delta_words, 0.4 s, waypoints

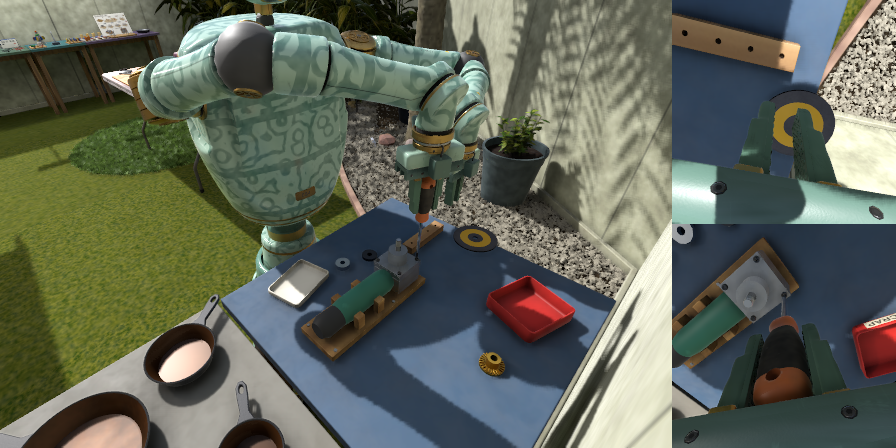R 151 370 568, -1 100 0, 95 1 31, 31. L 268 471 746, 0 100 0, 74 1 68, 17. Base. Camera 585, -3 58 81, 100 5 0

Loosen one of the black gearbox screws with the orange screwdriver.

R right 1 down 4 tipaway 0 close 31 L right 0 B500500500
